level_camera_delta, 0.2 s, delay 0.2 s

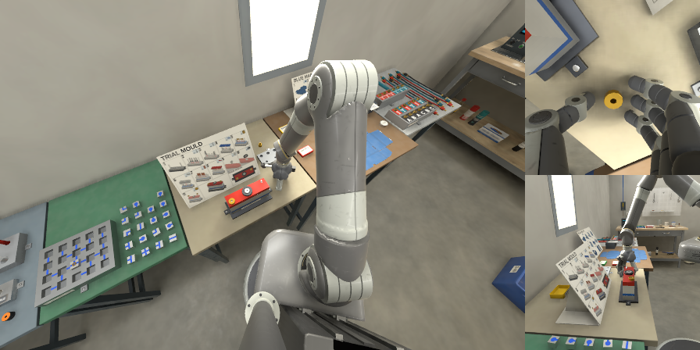R 94 836 469, 0 100 0, 17 0 99, 54, tips 0 -39 175, 30 31 178, 0 39 177, -30 32 178. Base. Camera 860, 0 85 52, 100 0 0

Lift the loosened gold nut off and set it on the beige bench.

R500499500500500500491t500503501i500502500m500494500r500501500 B500500500
